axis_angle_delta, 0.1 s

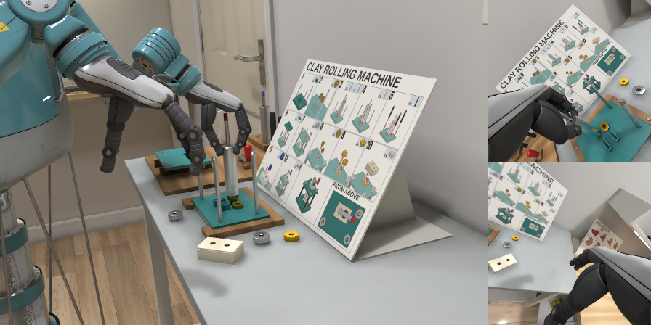R 439 -228 211, 0 0 -100, 100 0 0, 96, tips 15 -12 123, 21 106 124, 4 106 125. L 454 126 130, 4 2 -100, -94 -34 -5, 16, tips 15 -31 124, 24 -61 125, 7 -62 125. Base. Camera 679 -814 393, -20 94 -29, 98 18 -8

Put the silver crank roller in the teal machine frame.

right position: 0.0 0.0 0.0
left position: 0.2 -0.2 0.0; gripper: 0.1; thumb: 0.5 -3.4 -1.5; index: -0.4 1.8 -0.7; middle: -0.1 1.6 -0.8
